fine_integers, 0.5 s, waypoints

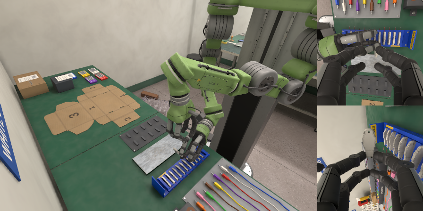R 532 46 97, 94 21 -26, -27 5 -96, 10, tips 19 -13 146, 18 13 146, -18 6 143, -18 -7 144. L 533 17 192, -13 13 -98, 99 -1 -13, 18, tips 19 17 146, 18 -17 147, -18 -17 147, -18 17 146. Base. Camera 897 277 636, -55 -60 -59, -75 66 2
53247,4628,9719,-14291,12809,-8585,1023,1877,-1329,14640,1842,1294,14621,-1842,558,14338,-1843,-673,14359,53261,1688,19196,-21107,-20790,13,1814,1890,1694,14615,1842,-1720,14664,-1842,-1661,14689,-1842,1672,14625,0,0,0

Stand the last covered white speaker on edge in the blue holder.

53491,5048,9690,-14476,11851,-8974,0,1877,-181,14138,1842,-306,13918,-1842,-350,13930,-1842,239,13951,55052,-3407,12598,-20380,-19994,12,1812,1895,1624,14613,1842,-1709,14668,-1842,-1651,14693,-1842,1682,14621,1,-3,-2
